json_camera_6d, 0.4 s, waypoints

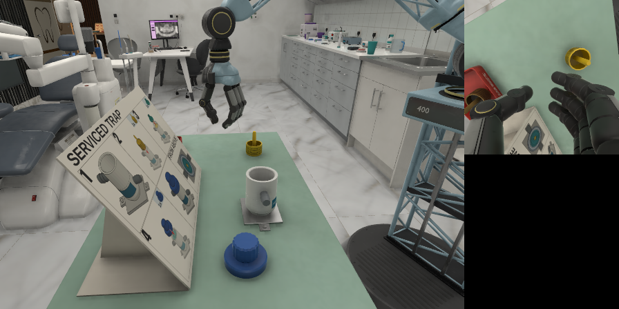R -32 -118 896, 3 90 43, 92 15 -37, 29, tips 0 -27 176, 30 25 178, 0 25 179, -30 25 178. Camera 1245, -1 -89 -45
{"arm": {"position": [-0.032, -0.118, 0.896], "rotation": [0.398, -0.402, 0.825, 0.917, 0.149, -0.370], "gripper": 0.029, "thumb": [0.000, -0.027, 0.176], "index": [0.030, 0.025, 0.178], "middle": [0.000, 0.025, 0.179], "ring": [-0.030, 0.025, 0.178]}}

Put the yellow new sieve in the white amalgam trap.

{"arm": {"position": [0.085, -0.120, 0.899], "rotation": [0.411, -0.403, 0.818, 0.910, 0.130, -0.393], "gripper": 0.030, "thumb": [0.000, -0.027, 0.176], "index": [0.030, 0.024, 0.178], "middle": [0.000, 0.025, 0.179], "ring": [-0.030, 0.024, 0.178]}}
